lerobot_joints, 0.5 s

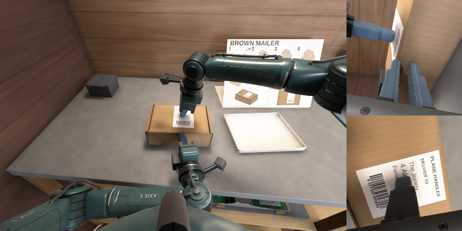R joints 92 20 -98 83 88 -72 -23, 536 -36 89, 17 13 -98, 98 -7 16, 0. L joints 36 6 -86 105 -45 -101 -9, 437 -29 66, 98 13 -16, -16 0 -99, 13. Torso joints 403. Base. Head 0 43. Camera 112 0 476, 73 0 -68, 0 -100 0
{"right_j1.pos": 92.5, "right_j2.pos": 20.4, "right_j3.pos": -98.2, "right_j4.pos": 83.3, "right_j5.pos": 88.0, "right_j6.pos": -71.9, "right_j7.pos": -22.7, "right_grip.pos": 0, "left_j1.pos": 35.8, "left_j2.pos": 6.3, "left_j3.pos": -86.1, "left_j4.pos": 105.2, "left_j5.pos": -45.4, "left_j6.pos": -100.8, "left_j7.pos": -8.8, "left_grip.pos": 12, "t1.pos": 402.6, "forward.pos": 0.0, "left.pos": 0.0, "turn_left.pos": 0.0, "pan.pos": 0.0, "tilt.pos": 43.1}

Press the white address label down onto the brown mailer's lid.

{"right_j1.pos": 93.0, "right_j2.pos": 23.5, "right_j3.pos": -98.7, "right_j4.pos": 94.8, "right_j5.pos": 85.9, "right_j6.pos": -72.3, "right_j7.pos": -14.1, "right_grip.pos": 0, "left_j1.pos": 35.9, "left_j2.pos": 6.4, "left_j3.pos": -85.9, "left_j4.pos": 105.1, "left_j5.pos": -45.1, "left_j6.pos": -100.8, "left_j7.pos": -8.9, "left_grip.pos": 12, "t1.pos": 402.1, "forward.pos": 0.0, "left.pos": -0.1, "turn_left.pos": 0.0, "pan.pos": 0.1, "tilt.pos": 43.1}
